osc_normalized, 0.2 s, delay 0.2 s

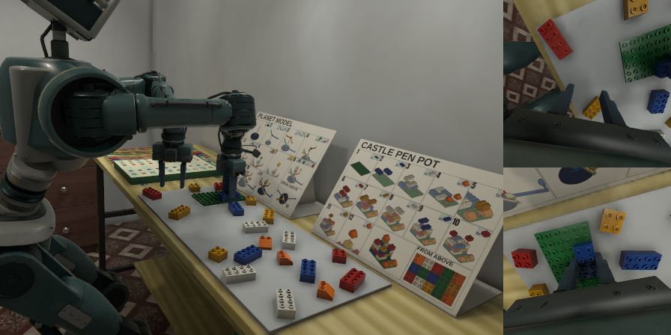R 499 -32 37, 1 1 -100, -2 -100 -1, 30. L 314 -7 83, 0 0 -100, 84 -54 0, 48. Base. Camera -106 -1029 441, 55 80 -26, 83 -55 8

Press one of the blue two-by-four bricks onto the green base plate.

[0.006, 0.002, -0.013, 0.001, 0.026, 0.000, 1.00, 0.000, 0.000, 0.000, 0.000, 0.000, 0.000, 0.12, 0.000, 0.000, 0.000]
